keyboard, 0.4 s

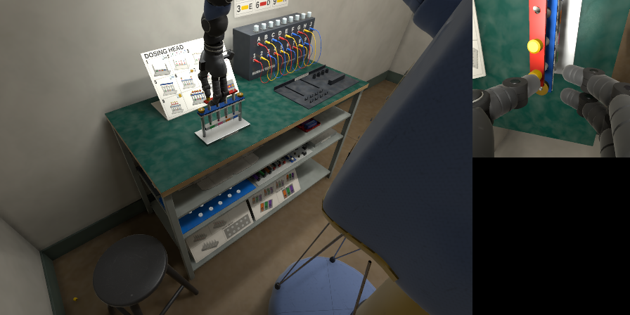R -94 469 830, -12 98 15, 60 19 -78, 25, tips 0 -25 175, 15 22 178, -15 23 178. Base. Camera 1474, 0 68 73, 100 1 0

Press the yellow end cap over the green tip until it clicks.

> a1 r4 x1 thumb 0 1 1
